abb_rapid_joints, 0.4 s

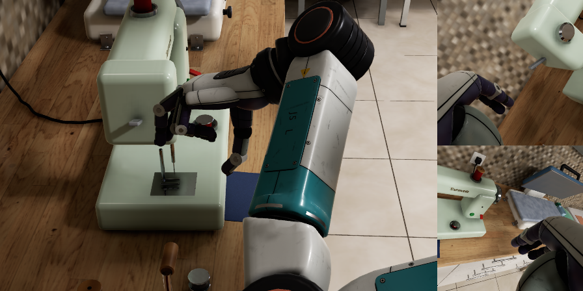R joints 120 30 -77 102 -96 100 -110, 483 -45 460, 0 0 -100, 100 0 0, 93, tips 15 -10 122, 21 103 119, 4 105 123, -13 105 119, -28 101 98. L joints 55 48 -42 120 17 -112 55, 537 301 235, 14 33 -94, -86 -42 -27, 75, tips 15 -3 122, 24 -92 122, 6 -93 123, -9 -31 78, -18 -32 70. Torso joints 481. Camera -1 705 704, 64 -52 -57, -65 -76 -3
T_ROB_R: MoveAbsJ [119.8,30.3,-77.3,101.7,-95.9,99.6,-109.9], vmax, fine, tool0;
T_ROB_R: g_MoveTo 93.1;
T_ROB_R: Set_thumb [14.9,-9.7,122.0];
T_ROB_R: Set_index [21.3,103.4,119.1];
T_ROB_R: Set_middle [3.9,105.1,122.9];
T_ROB_R: Set_ring [-12.5,105.4,119.5];
T_ROB_R: Set_little [-28.4,101.5,98.4];
T_ROB_L: MoveAbsJ [55.1,47.5,-42.2,119.9,17.0,-111.9,55.2], vmax, fine, tool0;
T_ROB_L: g_MoveTo 74.6;
T_ROB_L: Set_thumb [15.3,-2.9,122.1];
T_ROB_L: Set_index [23.6,-92.0,121.9];
T_ROB_L: Set_middle [5.8,-93.1,122.6];
T_ROB_L: Set_ring [-8.6,-31.4,78.2];
T_ROB_L: Set_little [-18.2,-32.2,70.2];
Set_torso [481.4];

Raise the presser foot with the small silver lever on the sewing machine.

T_ROB_L: MoveAbsJ [60.5,43.0,-54.3,121.7,7.0,-111.8,61.7], vmax, fine, tool0;
T_ROB_L: g_MoveTo 75.2;
T_ROB_L: Set_thumb [15.2,-2.8,122.0];
T_ROB_L: Set_index [24.3,-92.6,122.2];
T_ROB_L: Set_middle [5.8,-92.9,122.6];
T_ROB_L: Set_ring [-8.7,-31.2,78.4];
T_ROB_L: Set_little [-17.7,-32.4,70.5];
